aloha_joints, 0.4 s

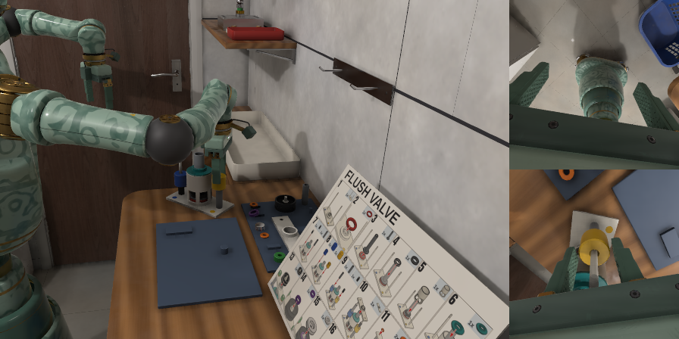R joints 85 63 -77 98 121 -113 -52, 491 -368 105, 0 0 -100, -83 -56 0, 45. L joints 122 38 -106 108 -104 101 -145, 456 161 201, 0 0 -100, 0 -100 0, 110. Torso joints 315. Base. Camera -232 -1150 594, 68 61 -40, 68 -73 3
[2.125, 0.666, -1.854, 1.881, -1.809, 1.756, -2.532, 1.00, 1.484, 1.092, -1.337, 1.705, 2.119, -1.975, -0.913, 0.40, 0.315, 0.000, 0.000, 0.000]

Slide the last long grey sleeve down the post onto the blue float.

[2.125, 0.666, -1.854, 1.881, -1.809, 1.756, -2.531, 1.00, 1.608, 1.092, -1.343, 1.703, 2.269, -2.120, -0.829, 0.40, 0.315, 0.000, 0.000, 0.000]
